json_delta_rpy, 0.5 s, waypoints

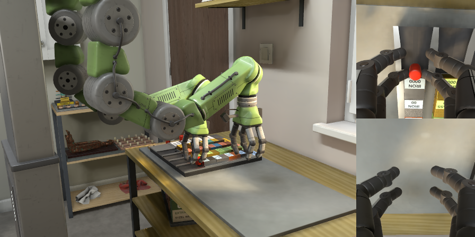R 495 -201 123, 0 0 -100, 8 100 0, 46, tips 19 -31 147, 18 31 147, -18 31 147, -18 -31 147. L 422 2 59, -12 1 -99, 8 100 0, 28, tips 18 22 146, 18 -22 146, -18 -16 145, -18 16 145. Base. Camera -228 -1062 498, 47 85 -23, 87 -49 -4

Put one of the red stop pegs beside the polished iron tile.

{"right": {"position": {"x": 0.1, "y": 0.1, "z": -0.1}, "rotation": {"roll": -0.1, "pitch": 0.0, "yaw": 0.0}, "thumb": {"thumb_x": 0.0, "thumb_y": -0.1, "thumb_z": 0.0}, "index": {"index_x": 0.0, "index_y": 0.1, "index_z": -0.1}, "middle": {"middle_x": 0.0, "middle_y": 0.0, "middle_z": 0.2}, "ring": {"ring_x": 0.0, "ring_y": 0.1, "ring_z": 0.1}}, "left": {"position": {"x": -2.5, "y": 1.3, "z": -9.9}, "rotation": {"roll": 0.0, "pitch": 0.1, "yaw": 0.0}, "thumb": {"thumb_x": 0.0, "thumb_y": -0.4, "thumb_z": -0.6}, "index": {"index_x": 0.0, "index_y": 0.5, "index_z": -0.2}, "middle": {"middle_x": 0.0, "middle_y": 14.2, "middle_z": -5.4}, "ring": {"ring_x": 0.0, "ring_y": -14.3, "ring_z": -5.5}}}
